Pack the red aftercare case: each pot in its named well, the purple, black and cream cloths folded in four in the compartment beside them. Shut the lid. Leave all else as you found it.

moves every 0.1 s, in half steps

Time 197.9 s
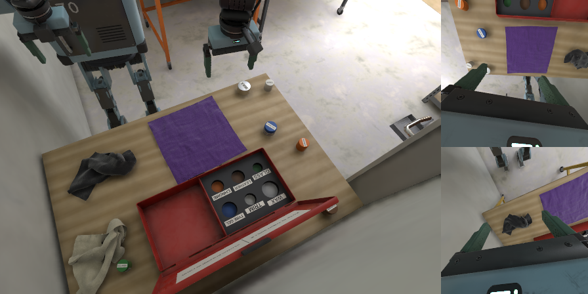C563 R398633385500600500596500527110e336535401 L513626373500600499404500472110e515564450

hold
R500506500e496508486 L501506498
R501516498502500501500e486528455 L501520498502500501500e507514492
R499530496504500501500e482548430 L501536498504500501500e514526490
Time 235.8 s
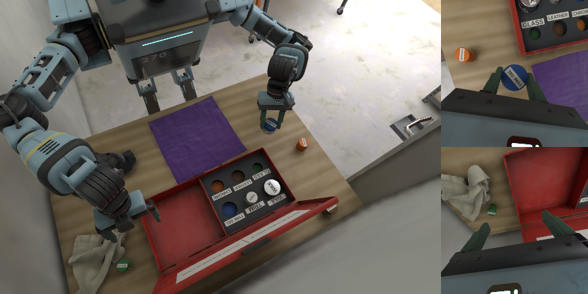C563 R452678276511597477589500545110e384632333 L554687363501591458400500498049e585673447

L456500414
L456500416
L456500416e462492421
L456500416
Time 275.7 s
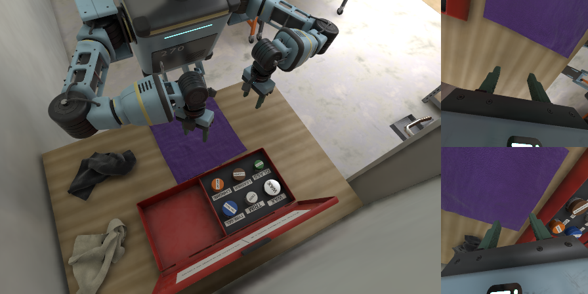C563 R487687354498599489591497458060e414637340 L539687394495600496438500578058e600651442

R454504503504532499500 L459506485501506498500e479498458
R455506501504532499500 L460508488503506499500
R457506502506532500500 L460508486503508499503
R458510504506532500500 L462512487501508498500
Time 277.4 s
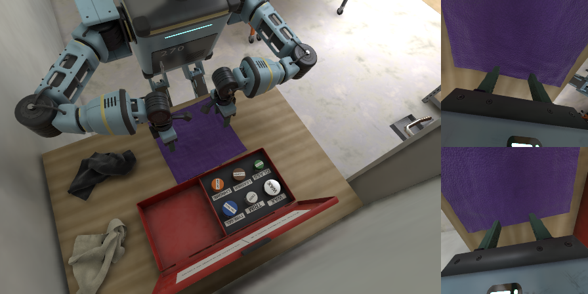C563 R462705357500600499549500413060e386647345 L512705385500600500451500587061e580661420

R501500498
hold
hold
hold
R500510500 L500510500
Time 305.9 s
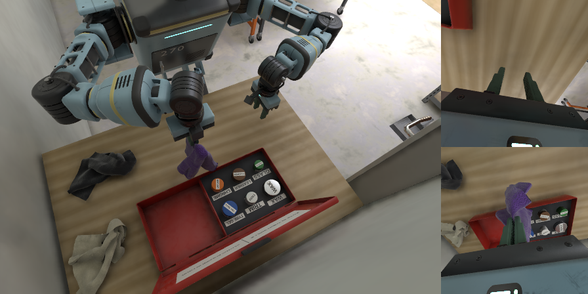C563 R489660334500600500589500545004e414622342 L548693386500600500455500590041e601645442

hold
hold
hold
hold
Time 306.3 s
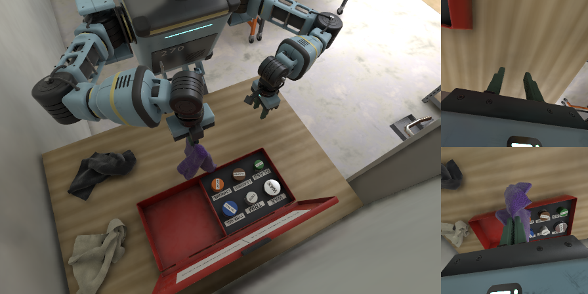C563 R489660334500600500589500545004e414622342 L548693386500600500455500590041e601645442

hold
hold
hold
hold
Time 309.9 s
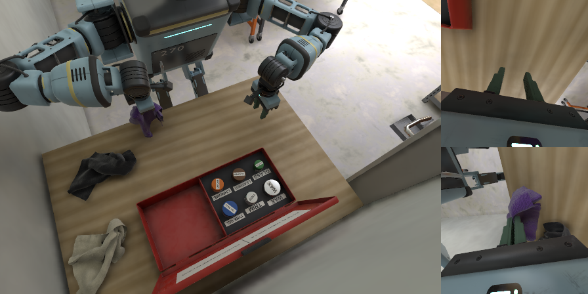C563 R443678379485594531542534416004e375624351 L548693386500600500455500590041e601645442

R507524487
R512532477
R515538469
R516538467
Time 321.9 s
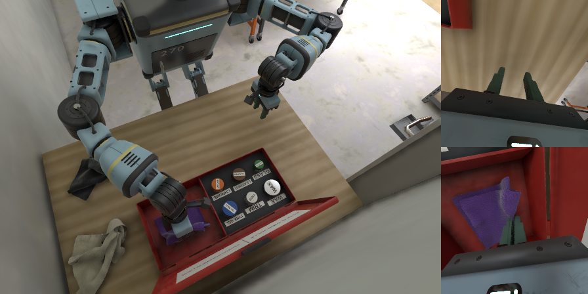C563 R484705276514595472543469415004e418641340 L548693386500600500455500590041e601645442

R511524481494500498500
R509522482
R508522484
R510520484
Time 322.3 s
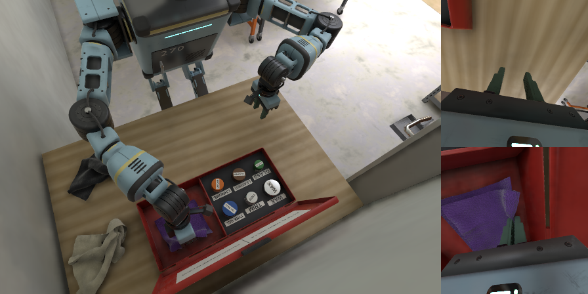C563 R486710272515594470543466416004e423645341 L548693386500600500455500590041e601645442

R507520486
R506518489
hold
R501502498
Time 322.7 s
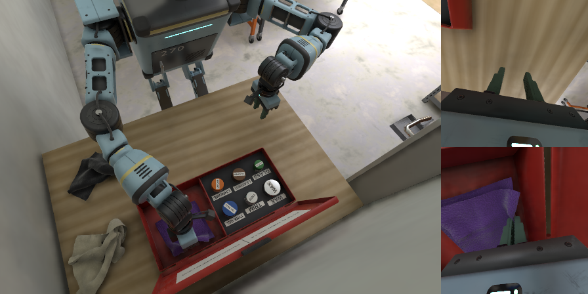C563 R487713269515594470543466416004e427647342 L548693386500600500455500590041e601645442

R498500499498502499500
hold
hold
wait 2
R501500498
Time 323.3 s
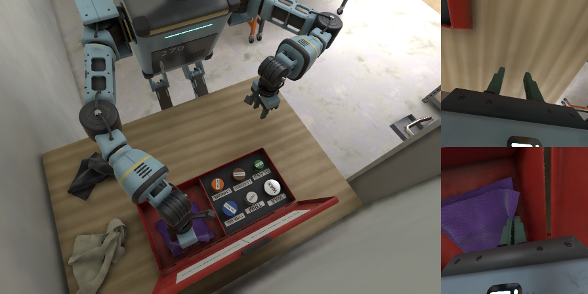C563 R487713269515594469542465416004e427647342 L548693386500600500455500590041e601645442

R501498498
hold
hold
hold
R501496498500500500515
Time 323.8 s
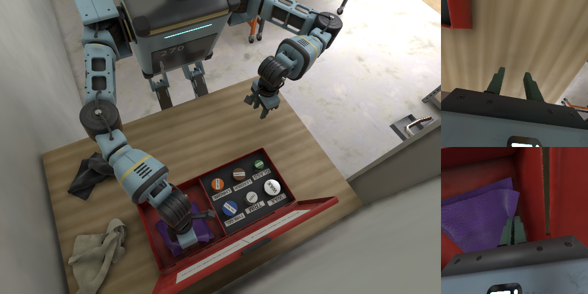C563 R487713269515594469542466416004e427647342 L548693386500600500455500590041e601645442

R501490498
R500476500
R497464501
R497458503
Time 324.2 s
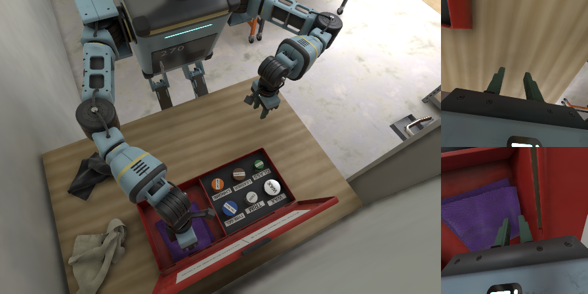C563 R487707269515594469542465416019e426644341 L548693386500600500455500590041e601645442

R495458509502498501503
R485456518505494504500e476466496
R471456528507492509506
R455454543512488515500
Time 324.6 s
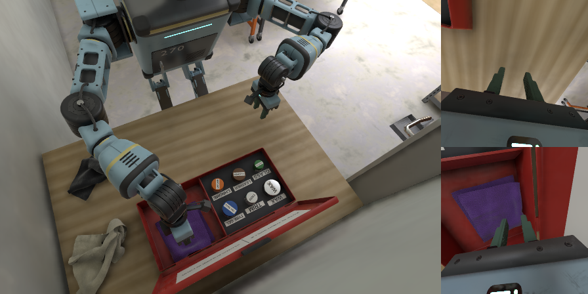C563 R482698274512596473547471417028e420638340 L548693386500600500455500590041e601645442

R442452556517484519506
R434448559519482519500
R435448562517482519505
R439452557517484519500
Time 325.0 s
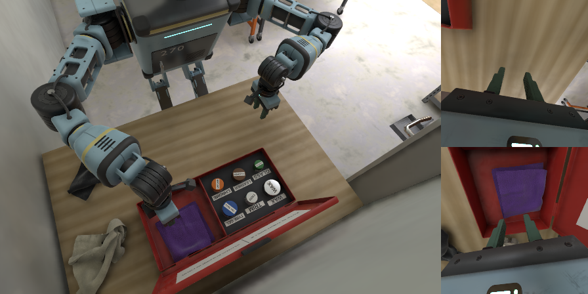C563 R469686287501599486560489421039e408630341 L548693386500600500455500590041e601645442

R448458550515486518500
R462468535511490512500
R475480523508494507500
R488492511505496504500
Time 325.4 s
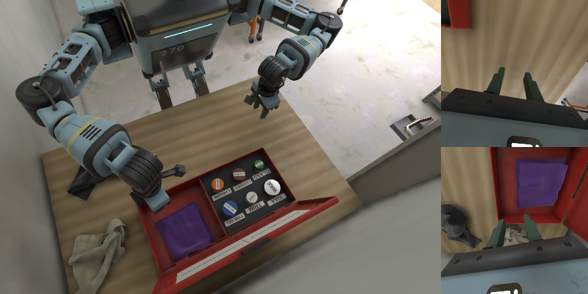C563 R462681294494600493566499425039e402626342 L548693386500600500455500590041e601645442

R497496503
hold
hold
hold
B501505500
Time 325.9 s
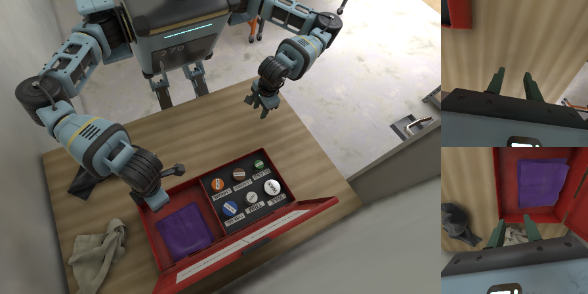C563 R461680295494600494566500425039e402626342 L548693386500600500455500590041e601645442

B501513500
B501519499
B501520499
B501516500
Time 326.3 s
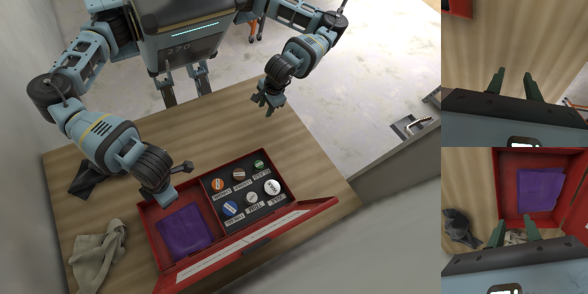C563 R468680297493600494566500425039e408626345 L555693388500600500456500590041e607645444

hold
hold
hold
hold
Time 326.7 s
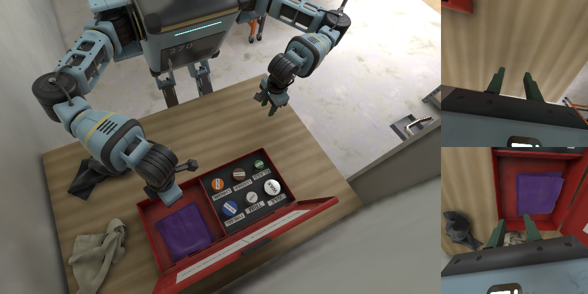C563 R469680298494600494566500425039e410626346 L556693389500600500456500590041e609645445

hold
hold
hold
hold
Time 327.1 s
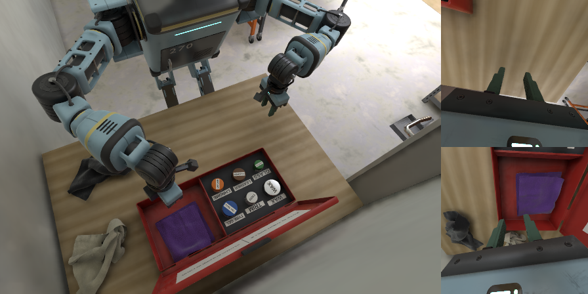C563 R469680298494600494566500425039e410626345 L556693389500600500456500590041e609645445

hold
R500500500
R493500502500504500500
R484500503500510500500
R471502503501518498500
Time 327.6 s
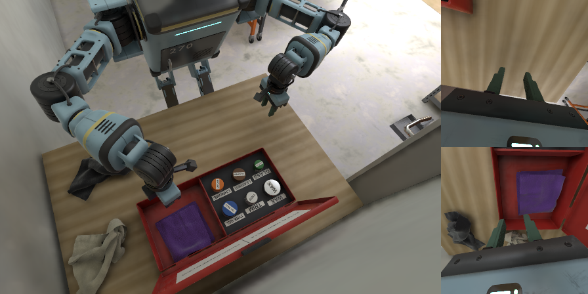C563 R468680298493600494564500423039e408626346 L556693389500600500456500590041e609645445

R461502503501524498500
R453502507501528498500
R447502507501532498500
R444504508501534498500
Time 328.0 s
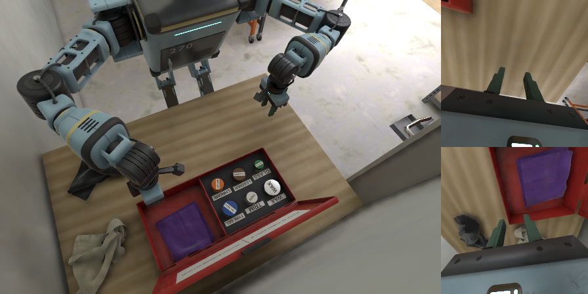C563 R458681300494600496546499411039e399627348 L556693389500600500456500590041e609645445

R444504508501534498500
R447502507501534498500
R447502507503534499500
R446502508503534499500
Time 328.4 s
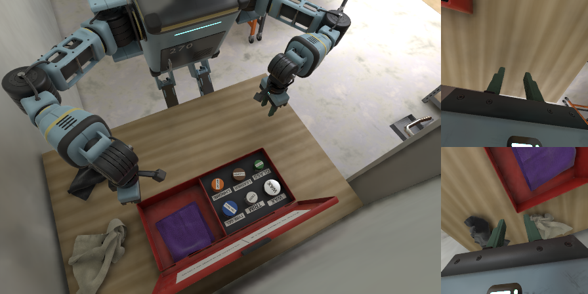C563 R446681302494600498521499402039e389628351 L556693389500600500456500590041e609645445

R447504507500534500500
R445502506500534500500
R444502508501534498500
R447504507501532498500
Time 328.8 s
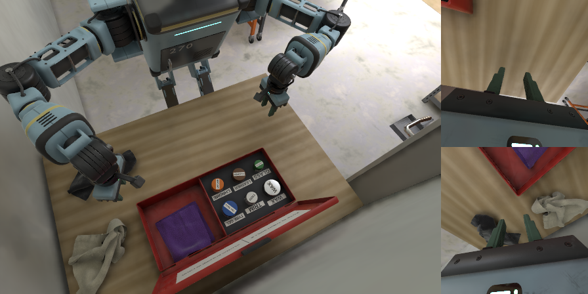C563 R434682304495600499495499400039e380629356 L556693389500600500456500590041e609645445

R447506507501532498500e460502522
R449508507501534498500e462504523
R449510507501534498500e464508523
R449516505501534498500e467512522
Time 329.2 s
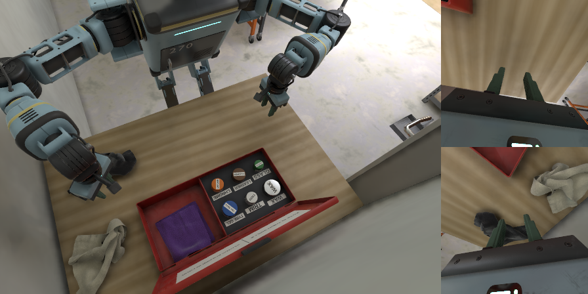C563 R422684306496600501470500404039e371631361 L556693389500600500456500590041e609645445

R452516504501534498500e469510521
R454520505500532500500e471510522
R454524505498534499497
R454528505499534497500
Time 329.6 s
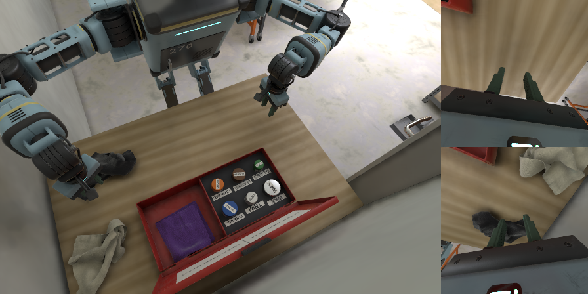C563 R412688307497600501447499415036e365633366 L556693389500600500456500590041e609645445

R454530503501534498500
R457532502500534500500
R459536502498534499497
R458536504499532497500
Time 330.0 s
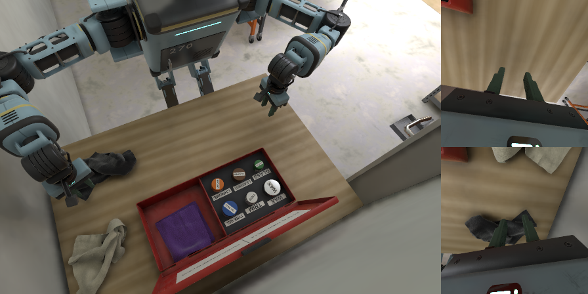C563 R403695308498600501427499432033e360636371 L556693389500600500456500590041e609645445

R458534504499532497500
R461532503498530499500
R468528501498526499500
R477522500500520500500
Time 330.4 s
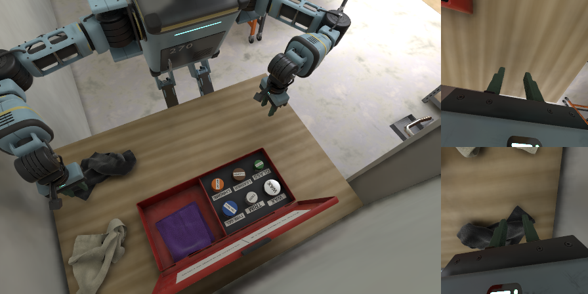C563 R394702309500600500413500450033e356638375 L556693389500600500456500590041e609645445

R485514501500512500497
R493506502500506500500
R497502501
hold
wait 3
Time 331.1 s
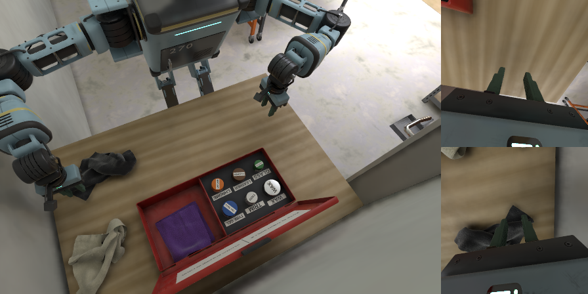C563 R392704309500600500410500456030e356639376 L556693389500600500456500590041e609645445

R499512502
R496526505
R495540507
R495546509
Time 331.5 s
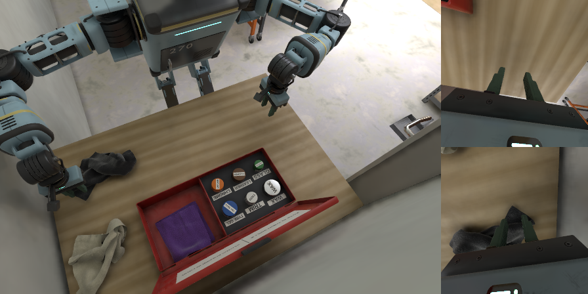C563 R391709310499600500410500456030e355640376 L556693389500600500456500590041e609645445

R495544507
R496534505
R497522503
R497514501
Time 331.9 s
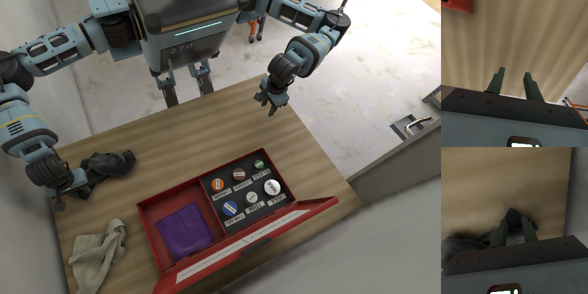C563 R391717312499600500410500456030e355641376 L556693389500600500456500590041e609645445

R500512500
R501510498
R501506498
hold
hold
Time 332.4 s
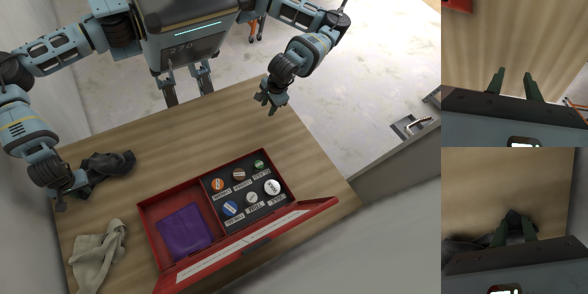C563 R391718312500600500410500456030e356641376 L556693389500600500456500590041e609645445

R500504500500500500493
hold
hold
hold
R498504499500500500492
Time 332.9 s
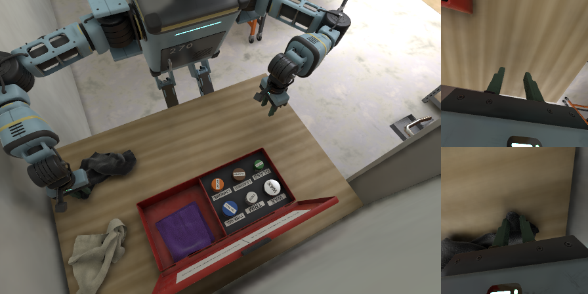C563 R391718312500600500410500456023e356641376 L556693389500600500456500590041e609645445

hold
hold
hold
R500506500500500500494
hold
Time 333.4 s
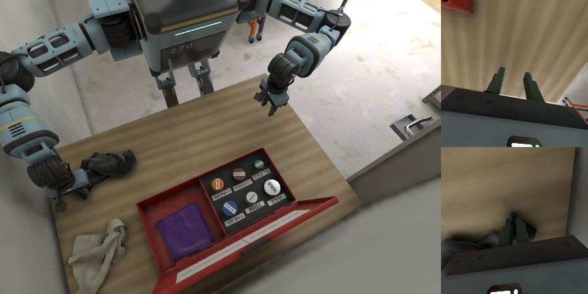C563 R391718311500600500410500455008e356641376 L556693389500600500456500590041e609645445

hold
hold
R498506499500500500495
hold
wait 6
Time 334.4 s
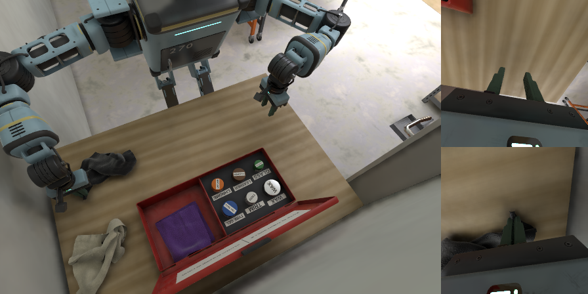C563 R391718311500600500410500455003e356641376 L556693389500600500456500590041e609645445

R497492501
R497476501
R500452500
R506434502
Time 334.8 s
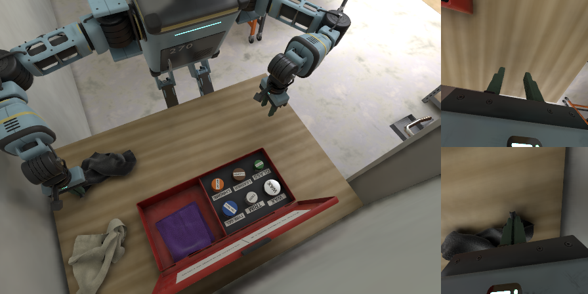C563 R391711312500600500410500455003e355640377 L556693389500600500456500590041e609645445

R514420507497504497500 L499498502499500504500
R523412512493508495500 L497496501495500507500
R532410518492510493500 L497496503495500509500
R538412520490510492500 L495494502495500509500
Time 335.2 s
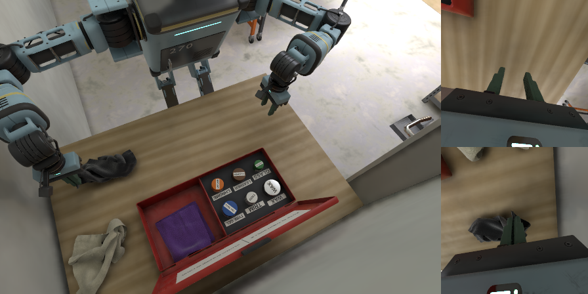C563 R397692314504600494408501461003e352639381 L555692389495600497455500590041e610645447

R539414520490510492500 L495494502495500509500
R539416520490512492500 L497496503494500511500
R539416520490512492500 L497496503496500511500
R540414519488510492500 L497494503496500511500
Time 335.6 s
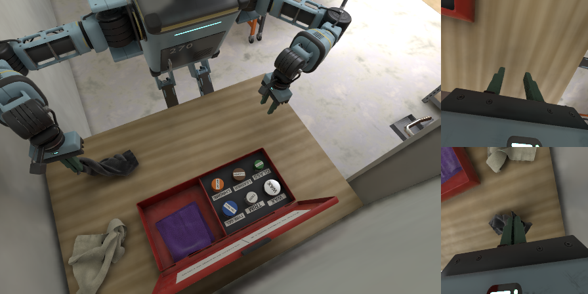C563 R405673318508598484405503469003e351637383 L554691390487599494456500590041e611646451

R540414519489510490500 L495494502494500511500
R539414520491512490500 L495494502495500509500
R539414520490512492500 L495494502495500509500
R543418522490510492500e515472482 L497494503494500511500e502502511
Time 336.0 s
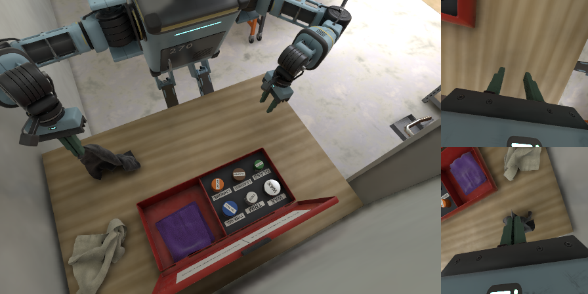C563 R414654322512596475403507477003e353634380 L553689391480597490456500590041e613647455

R554430528493510491500 L497494503494500511500
R569430537493512489500 L496494501495500509500
R576446544497512490500 L496494501495500509500
R578460545500510489500 L496496501497500508500
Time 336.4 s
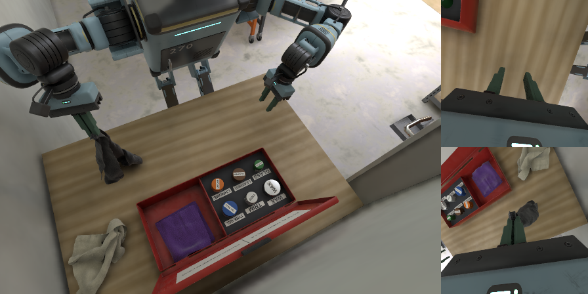C563 R429642330516594470402512485003e357627375 L553688391473595486456500590041e614648458

R579462545500510489500 L496496501497500508500
R578462545500510489500 L496496501497500508500
R578462545500510489500 L496496501495500509500
R579462545499508491500 L496494501495500509500
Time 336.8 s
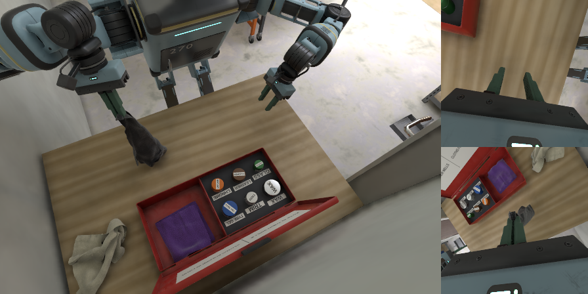C563 R447633339521592468402519492003e366619368 L552687391467593484456500590041e615649461

R579462545497508490500 L495494502495500507500
R578462545498510489500e554448481 L496496501495500507500
R578462545500510489500e557444484 L496496501497500508500
R578462545500510489500e562446486 L496494501497500509500
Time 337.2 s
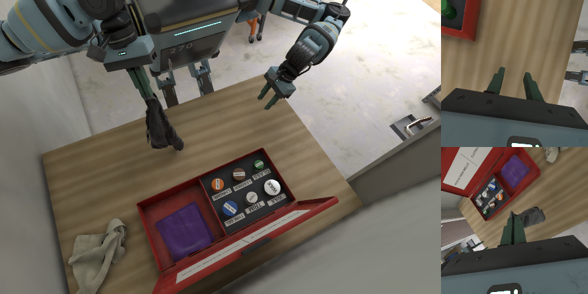C563 R464625349525590464403526499003e378608363 L550686391462591481456500590041e615649463

R578462545500510489500e567448490 L496494501495500509500
R576462544500510489500e572456489 L495496502495500507500
R568464541499508491500e572466488 L497494501495500507500
R560472534498506493500e564470493 L497496501498500506500
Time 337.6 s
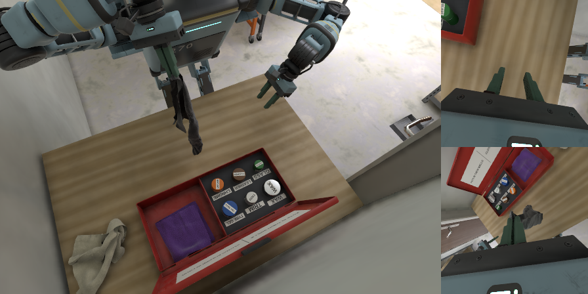C563 R480617357528588461406533505003e394598360 L550685392457588478456500590041e616650466

R544480524498506493500e545476499 L498498499499500504500
R528486516 L498498499499500504500
R513492507
R504498501
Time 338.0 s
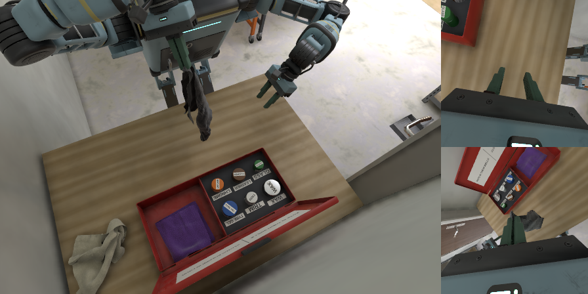C563 R486614360529587460407535507003e401594360 L549684392455587478456500590041e616650467

hold
hold
hold
hold
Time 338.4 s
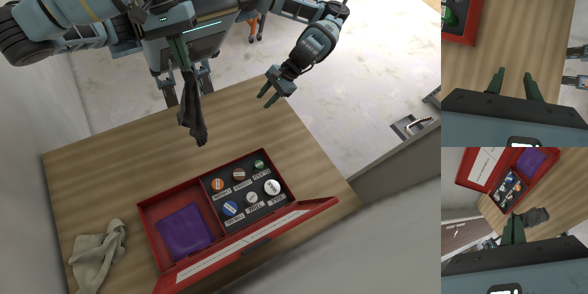C563 R486614360529587460407535507003e401594360 L549684392455587478456500590041e616650467

hold
hold
hold
R499500502
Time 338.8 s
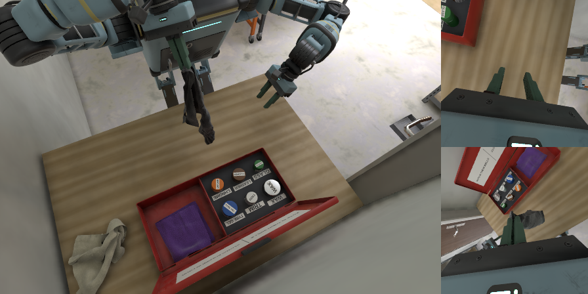C563 R486614360529587460407535507003e401594360 L549684392455587478456500590041e616650467

hold
hold
hold
hold
